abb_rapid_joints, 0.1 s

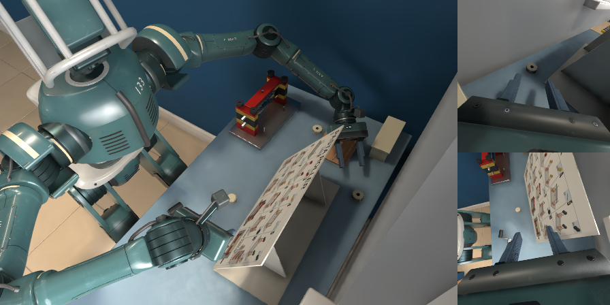R joints 102 45 -87 97 -56 75 -40, 458 -91 278, -7 57 -82, 100 5 -5, 50. L joints 70 61 -98 59 -7 47 -103, 594 376 57, 56 -69 -45, -78 -63 0, 50. Torso joints 329. Base. Camera 695 -306 950, -39 46 -80, 81 58 -7
T_ROB_R: MoveAbsJ [101.7,44.6,-86.8,96.7,-56.3,75.0,-39.5], vmax, fine, tool0;
T_ROB_R: g_MoveTo 50.3;
T_ROB_L: MoveAbsJ [70.0,60.6,-98.0,58.8,-7.3,47.2,-103.1], vmax, fine, tool0;
T_ROB_L: g_MoveTo 50.0;
Set_torso [328.9];
Set_base [0.0,0.0,0.0];

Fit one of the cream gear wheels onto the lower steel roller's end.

T_ROB_L: MoveAbsJ [69.3,59.2,-97.5,57.6,-6.9,46.5,-103.4], vmax, fine, tool0;
Set_base [-0.1,-0.2,0.0];
